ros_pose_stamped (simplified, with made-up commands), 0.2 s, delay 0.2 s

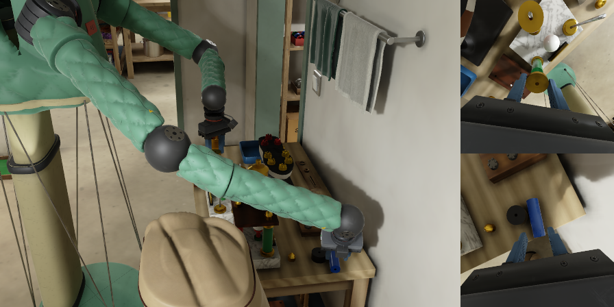R 909 -541 64, 6 42 -91, 99 -15 0, 42. L 559 -111 197, 0 0 -100, -82 -57 0, 43. Base. Camera 549 -1619 980, 4 88 -46, 100 -4 0
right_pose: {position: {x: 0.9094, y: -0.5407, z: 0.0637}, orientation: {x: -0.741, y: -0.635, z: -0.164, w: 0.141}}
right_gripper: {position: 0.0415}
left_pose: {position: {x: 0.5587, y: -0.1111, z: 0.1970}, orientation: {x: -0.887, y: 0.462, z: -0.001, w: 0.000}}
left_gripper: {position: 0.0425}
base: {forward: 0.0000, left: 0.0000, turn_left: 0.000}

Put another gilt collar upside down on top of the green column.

right_pose: {position: {x: 0.9093, y: -0.5407, z: 0.0638}, orientation: {x: -0.741, y: -0.635, z: -0.164, w: 0.141}}
left_pose: {position: {x: 0.5585, y: -0.1112, z: 0.1859}, orientation: {x: -0.887, y: 0.463, z: -0.001, w: 0.000}}
left_gripper: {position: 0.0326}
